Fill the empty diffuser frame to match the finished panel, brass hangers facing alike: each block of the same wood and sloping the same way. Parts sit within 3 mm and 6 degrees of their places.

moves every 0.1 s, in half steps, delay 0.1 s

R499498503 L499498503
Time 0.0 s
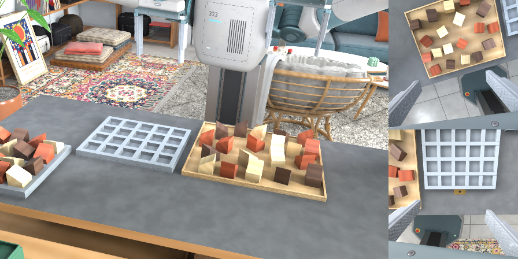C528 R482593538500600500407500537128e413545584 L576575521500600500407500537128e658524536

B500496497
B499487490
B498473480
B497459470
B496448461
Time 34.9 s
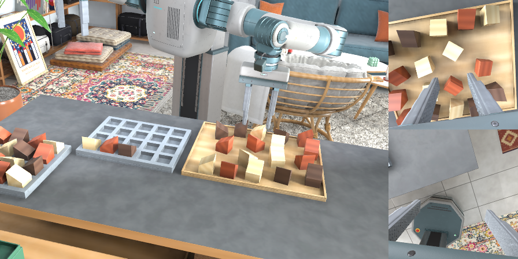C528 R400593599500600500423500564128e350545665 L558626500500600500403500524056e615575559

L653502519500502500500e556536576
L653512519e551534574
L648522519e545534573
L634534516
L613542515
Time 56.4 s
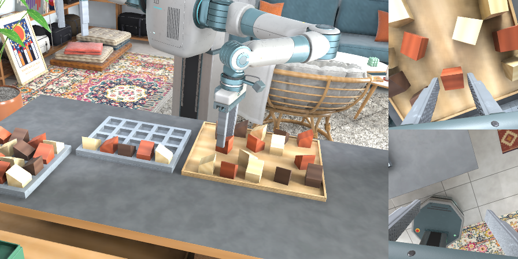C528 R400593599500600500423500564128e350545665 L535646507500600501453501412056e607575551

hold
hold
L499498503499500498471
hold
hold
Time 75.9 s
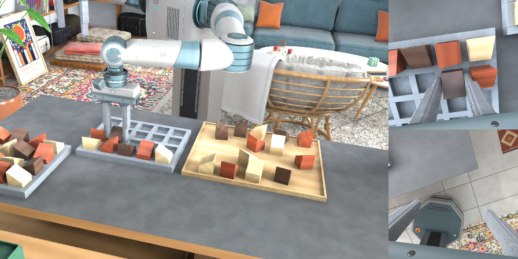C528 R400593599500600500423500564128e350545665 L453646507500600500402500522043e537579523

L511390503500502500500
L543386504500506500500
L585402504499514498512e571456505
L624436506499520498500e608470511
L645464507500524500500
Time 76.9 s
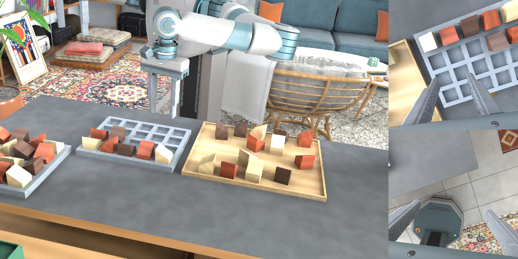C528 R400593599500600500423500564128e350545665 L490626508499600500410499543055e569571529

L659498510501528497500
L659498510499528498500
L658498508500528500500
L658498508500530500500
L658502508502530499500
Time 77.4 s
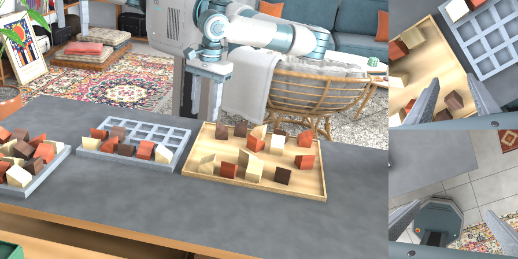C528 R400593599500600500423500564128e350545665 L521626510499600500420500560055e596573542

L658510508501530497500
L653520509501528497500
L639532508499528498500
L620542508499528498500
L587542507499524498500
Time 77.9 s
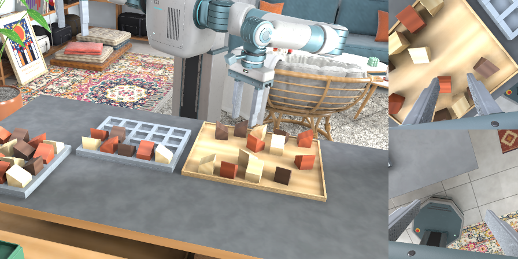C528 R400593599500600500423500564128e350545665 L550629511499600500433499575055e616575560

L557534505499518498500
L530520503
hold
L507502503500502500500
hold
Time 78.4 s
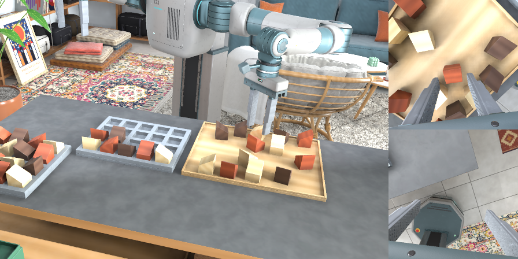C528 R400593599500600500423500564128e350545665 L559635511500600500441500581055e623575569

hold
L499498503
hold
hold
L497498502
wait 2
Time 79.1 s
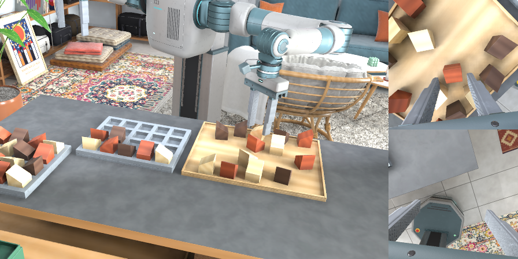C528 R400593599500600500423500564128e350545665 L559635512500600500441500581055e623575569

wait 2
L499510503
L499524503
L499546503
L499560503
L502556503
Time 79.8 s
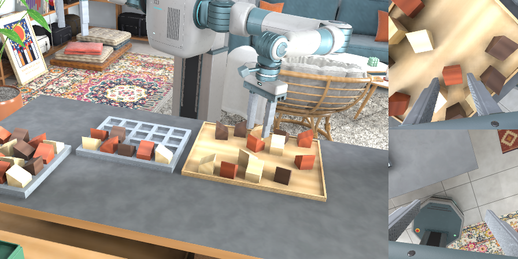C528 R400593599500600500423500564128e350545665 L559638511500600500441500581055e623575569

L502544503
L502524503
L499512503
L499502503
hold
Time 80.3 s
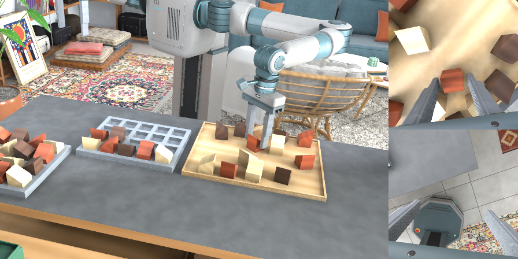C528 R400593599500600500423500564128e350545665 L559647512500600500441500581055e623574569

hold
L499498503500500500472
hold
hold
hold
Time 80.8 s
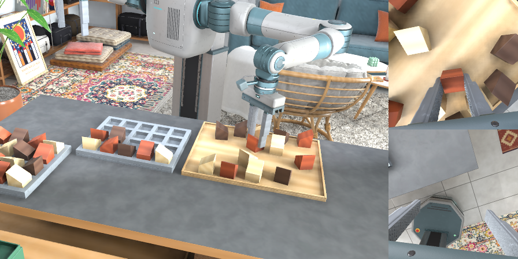C528 R400593599500600500423500564128e350545665 L559647512500600500441500581039e623574569

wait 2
L501480502
Re499502498 L499458503e498506497
L498418501e497506495
L492388503500502500500
L464382499499510498500
L428394498499518498500
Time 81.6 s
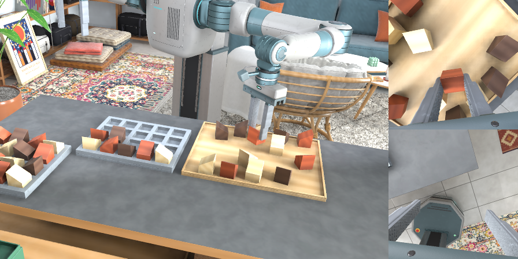C528 R400593599500600500423500564128e350545665 L559635511499600500442500581039e622575568

L388428494499526498500
L361456492500532500500
L347480491500536500500
L342490492501538502500
L342496492500540500500e381488407
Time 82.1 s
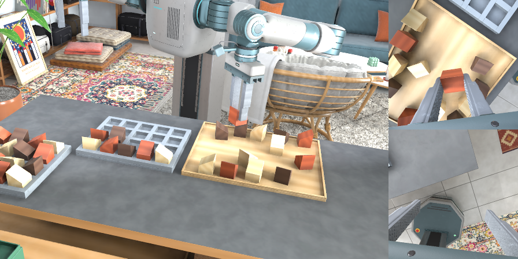C528 R400593599500600500423500564128e350545665 L539624510500600500455500589039e610574554

L342498492500540500500
L342498492498538501500
L340496493498538501500
L340498493499538503500
L340500493498538501500
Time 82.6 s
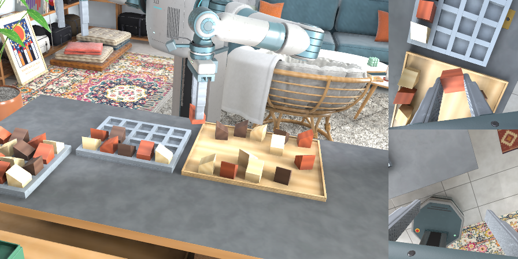C528 R400593599500600500423500564128e350545665 L509624507501600500480500598039e587572537

L342506492498538501500
L345514492498538501500e358498456
L359526493498538501500
L379534495498538501500
L411534496498532501500
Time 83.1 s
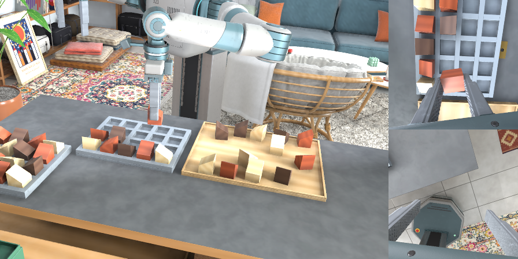C528 R400593599500600500423500564128e350545665 L479626505501600500506499600039e560571526

L441530499498524501500
L468518501499516503500
hold
hold
L499498503500500500500
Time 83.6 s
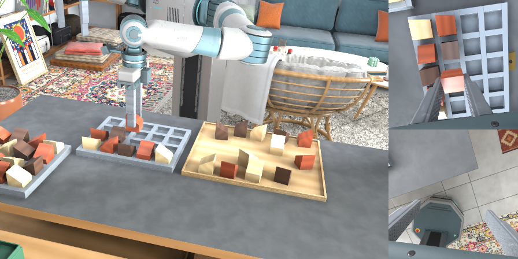C528 R400593599500600500423500564128e350545665 L466632504500600500522500598039e549573524

hold
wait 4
L502496503
hold
hold
hold
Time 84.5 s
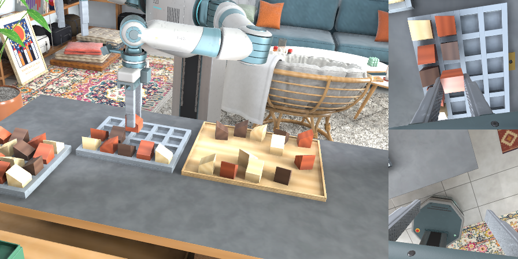C528 R400593599500600500423500564128e350545665 L466632504500600500522500598039e549573524

hold
L499510503
L498524504
L498546504
L499560503
L499558503
L501550502
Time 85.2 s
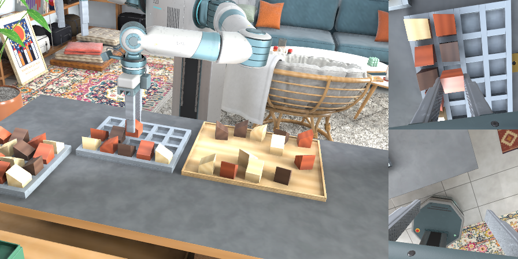C528 R400593599500600500423500564128e350545665 L466639504500600500522500598039e549577524

L499536503
L499528503
L499522503
L499518503
hold
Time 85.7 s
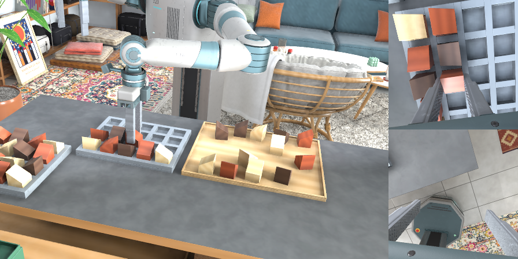C528 R400593599500600500423500564128e350545665 L466646504500600500522500598039e549580524

hold
hold
hold
L501498502500502500510
L501498502500502500504
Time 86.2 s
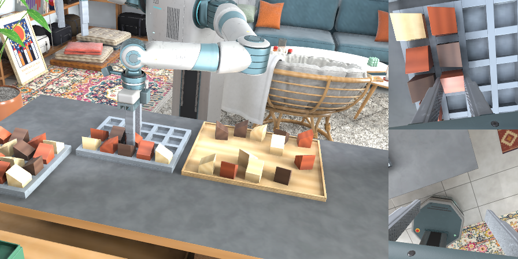C528 R400593599500600500423500564128e350545665 L466647504500600500522500598039e549581524

hold
hold
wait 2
L499484503e494486499
L499464503
L499430503
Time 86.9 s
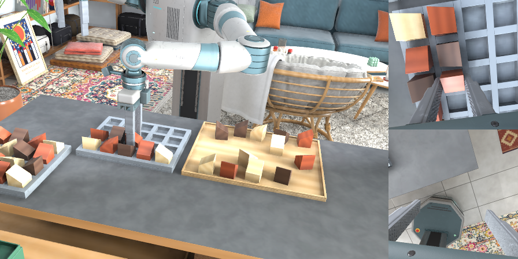C528 R400593599500600500423500564128e350545665 L466647504500600500523500597043e549581524

L504400500
L529392489
L557398474500498500513
L590428459
L611454448
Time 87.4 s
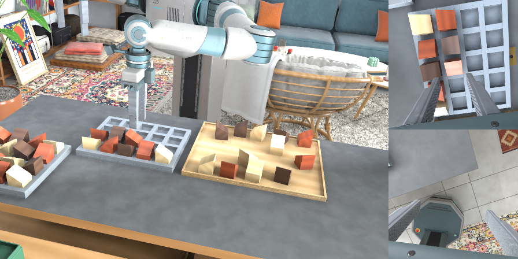C528 R400593599500600500423500564128e350545665 L471629502500600500523500597056e551573525

L623478440
L629490439e581496521
L630498436e580500523
L631504438e577498525
L629514439499498498500
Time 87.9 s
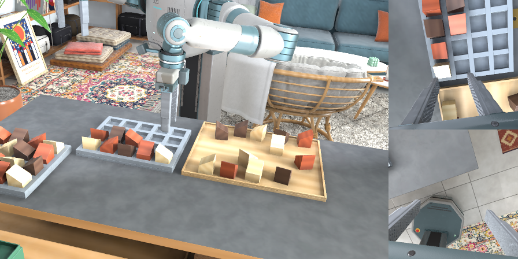C528 R400593599500600500423500564128e350545665 L495626490499600501522500598056e568572529

L623524440
L608534447
L591540458
L567538471
L543530483
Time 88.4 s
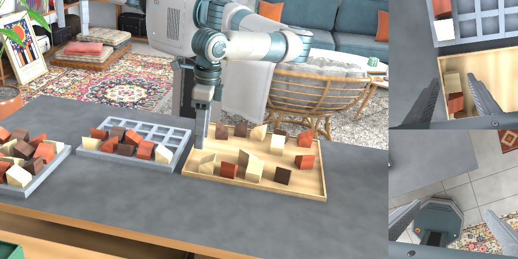C528 R400593599500600500423500564128e350545665 L518633479500600501521499598056e582574534

L523518491
hold
hold
hold
hold
L499510503
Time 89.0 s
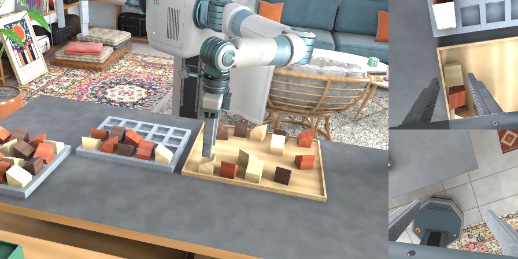C528 R400593599500600500423500564128e350545665 L520635477500600500521500598056e583575535

L498524504
L498546504
L498560504
L499558503
L499544503498500501500
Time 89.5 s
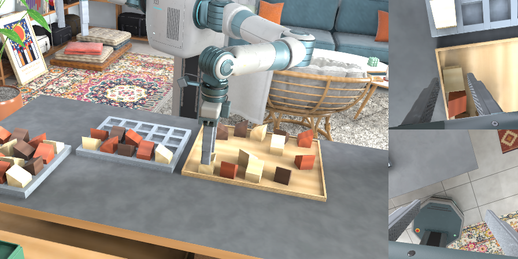C528 R400593599500600500423500564128e350545665 L520644477500600500521499598056e583578535

L499524503
L500510504
hold
hold
hold
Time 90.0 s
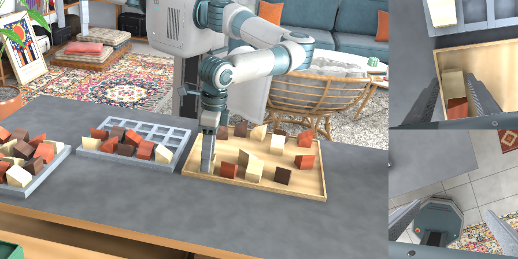C528 R400593599500600500423500564128e350545665 L520647477500600500521500598056e584579535

L499496503500500500471
hold
hold
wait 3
L501480502
L499460503
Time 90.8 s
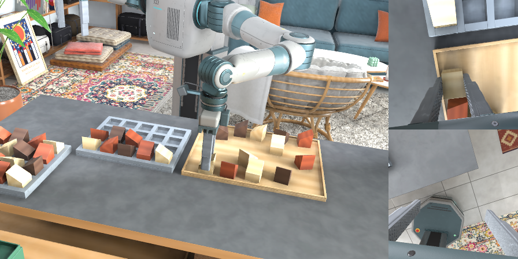C528 R400593599500600500423500564128e350545665 L520647477500600500521500598039e584579535

L499428503e494476494
L499406503500502500500e490470495
L496402505500510500500e487468494
L491412508500520500500
L477432516499534498500
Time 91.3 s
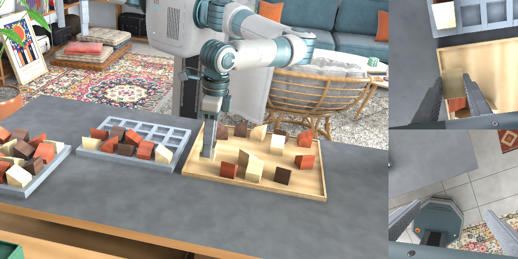C528 R400593599500600500423500564128e350545665 L520635477499600500522500597039e583575535

L464446525499544498500
L450462533500550500500
L443472537500552500500
L441482538502552499500
L440488540502554499500
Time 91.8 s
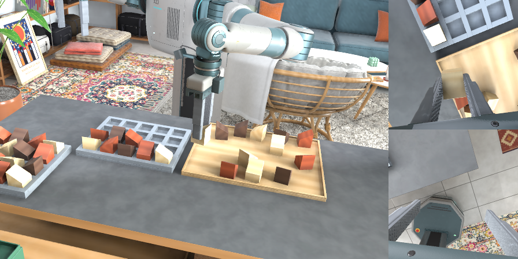C528 R400593599500600500423500564128e350545665 L512625482500600499551501586039e579572533

L439494538500554500500
L437496539501554502500
L437498539501554502500
L438500541501554502500e464494487
L440504540500554500500
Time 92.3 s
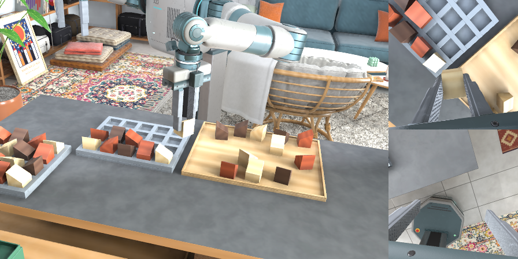C528 R400593599500600500423500564128e350545665 L501624488500600500576500565039e574572531

L440506540498552501500
L440510540500554500500
L443512537500552500500
L447516535500554500500
L452518532500554500500
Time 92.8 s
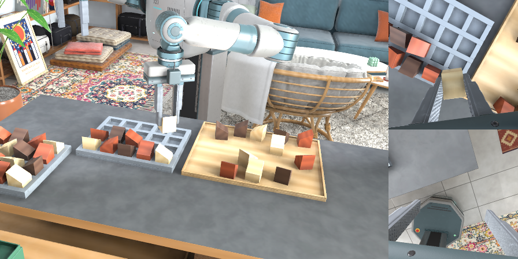C528 R400593599500600500423500564128e350545665 L490626495500600500594500534039e567572528

L459518528501554502500
L465518524501554502500
L474516519500552500500
L479514515498550501500
L486510511498540501500
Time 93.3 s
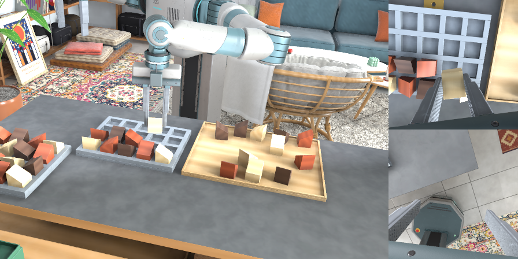C528 R400593599500600500423500564128e350545665 L482630500500600501600500498039e562573527

L491506508498530501500
hold
L498500504500508500500
hold
hold
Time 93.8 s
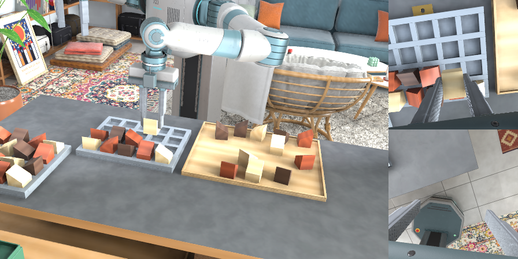C528 R400593599500600500423500564128e350545665 L480632501499600500598501478039e561575527

hold
L501510502500502500500
L501524502
L501546502e497516499
L499558503e497518499
L499558503
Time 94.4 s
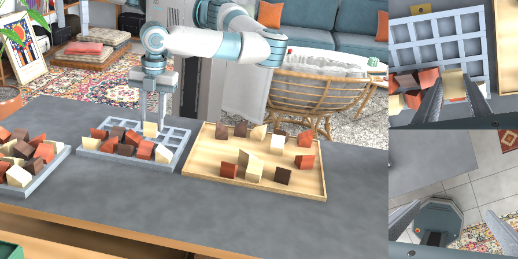C528 R400593599500600500423500564128e350545665 L480636501500600500597500477039e561576527

L500550504
L499536503
L502528503
L499522503
L499518503
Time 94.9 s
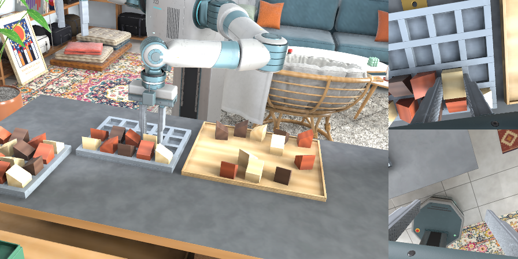C528 R400593599500600500423500564128e350545665 L480645501500600500597501477039e562579527

L499510503
hold
hold
hold
L501498502499500498510
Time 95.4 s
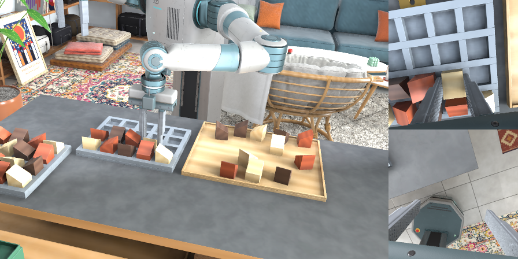C528 R400593599500600500423500564128e350545665 L480647501499600500597501477039e562580527

L501498502499500498504
hold
L499498503
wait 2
L499480503
L499458503
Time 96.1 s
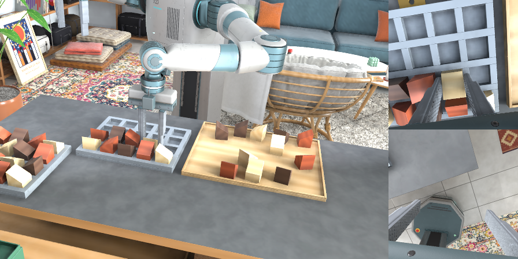C528 R400593599500600500423500564128e350545665 L480647501500600500597500477043e561580527

L499424503
L503400505500498500500
L519396512500490500500
L539408521500480500513
L561434530500466500500e554474516
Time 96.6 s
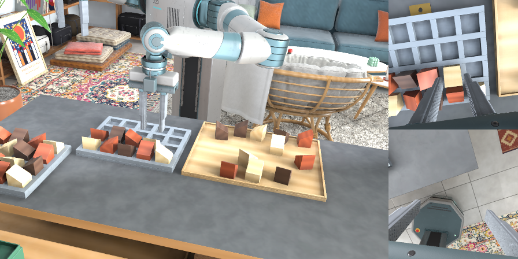C528 R400593599500600500423500564128e350545665 L481633501500600500598500480044e561576527

L577456537500456500500e573482523
L587476542500450500500e581488528
L591486545502448499500
L594494545502446499500
L594496545502446499500
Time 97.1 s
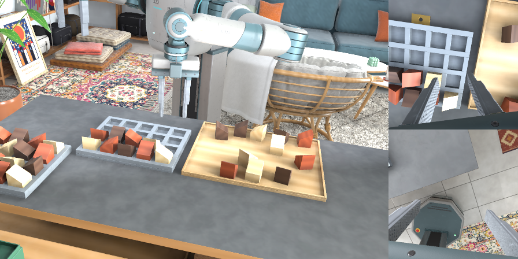C528 R400593599500600500423500564128e350545665 L496626508500600499600500509056e575572531

L594498545502446499500
L592498546500446500500
L591496545500446500500
L594498545500446500500
L594498545502446499500
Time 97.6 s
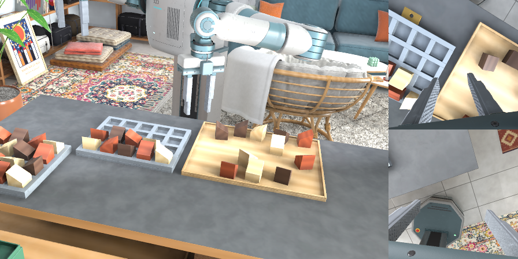C528 R400593599500600500423500564128e350545665 L514626517500600499590501544056e593573540

L594500545502446499500
L592502546502446499500
L591506545502446499500
L591512545502446499500
L590518543500446500500
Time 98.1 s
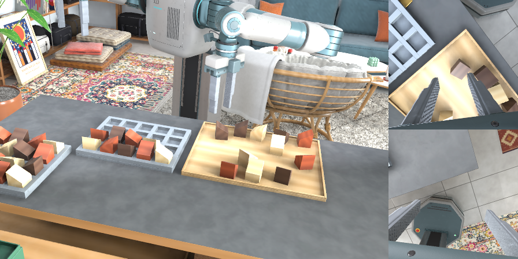C528 R400593599500600500423500564128e350545665 L534627526500600500565500576056e612574556

L584524540500446500500
L573530535500446500500
L558532530502446499500e544506555
L545530524502450499500e532506541
L529524517500458500500e522506529
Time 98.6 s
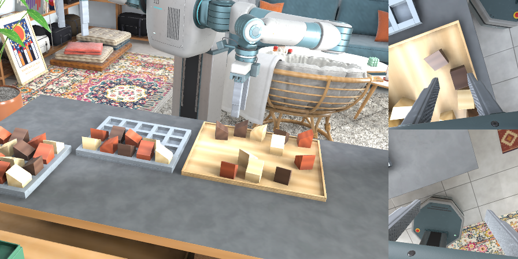C528 R400593599500600500423500564128e350545665 L547632532500600500537500593056e622574568

L519516512500470500500
L510510508500482500500
hold
L502500503
hold
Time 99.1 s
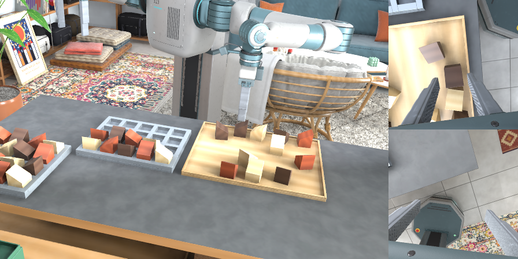C528 R400593599500600500423500564128e350545665 L550635533500600500521500598056e625575573

hold
L502510503
L502524503
L502546503
L501560502
L499558503
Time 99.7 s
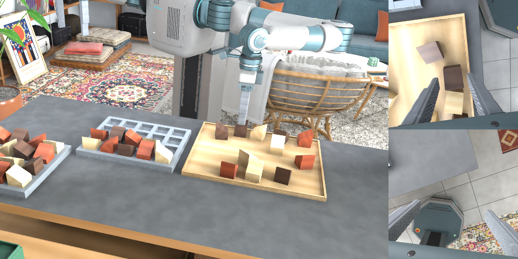C528 R400593599500600500423500564128e350545665 L550640533500600500521500598056e625575573

L499546503
hold
L499510503
hold
hold
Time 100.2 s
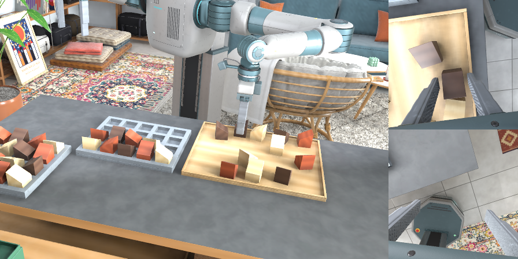C528 R400593599500600500423500564128e350545665 L550647534500600500521500598056e625574573

hold
L501498502498500501471
hold
hold
L499498503500500500500
hold
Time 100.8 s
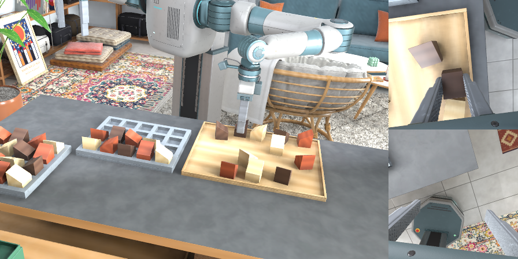C528 R400593599500600500423500564128e350545665 L550647533500600500521500598039e626574573

hold
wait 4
L498498501
hold
hold
L499482503
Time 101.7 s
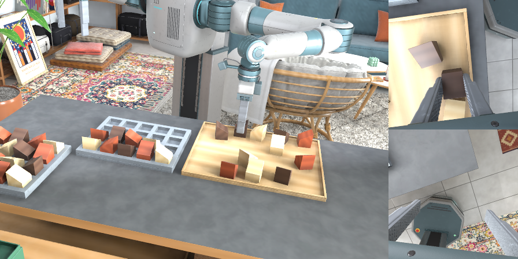C528 R400593599500600500423500564128e350545665 L550647533500600500521500598039e625574573

L499460503
L499422503
L496392500e492502486
L470384486e469504453
L440394467
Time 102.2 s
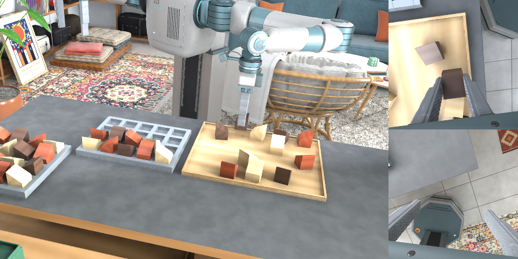C528 R400593599500600500423500564128e350545665 L550638533500600500520500598039e626574573

L407426445
L384454430
L371478424
L366490423
L366496423498502501500
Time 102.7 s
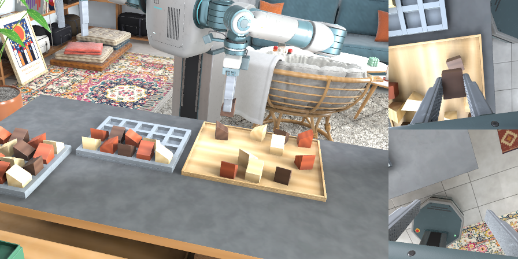C528 R400593599500600500423500564128e350545665 L534624523500600501521499598039e611574555

L367500422e371494408
L367508422e369496417
L370516423e370496427
L380526431496502500500e381500440
L397534439
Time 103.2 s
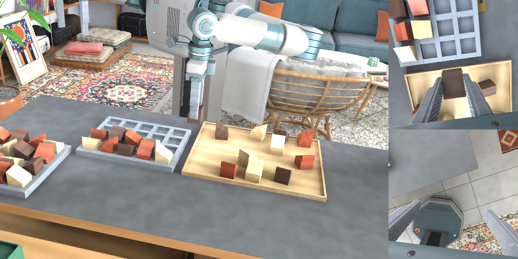C528 R400593599500600500423500564128e350545665 L506626506500600501521499598039e582573534

L425534455
L451528469
L474518485
hold
hold
